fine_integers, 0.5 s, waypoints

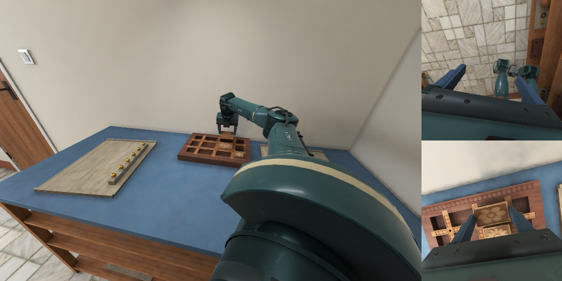R 404 -754 95, 12 -31 -94, -93 -36 0, 74. L 300 280 148, 1 1 -100, 0 -100 -1, 110. Base. Head -57 30. Camera 78 -76 468, 47 -73 -50, -84 -54 0
40354,-75388,9456,24032,-16569,4126,7379,29984,27958,14809,-31349,-2,-140,11000,0,0,0,-9986,5215

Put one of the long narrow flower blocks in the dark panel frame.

40400,-75329,8528,24037,-16571,4145,6483,29975,27991,14823,-31351,-6,-137,11000,22,7,1,-9957,5203
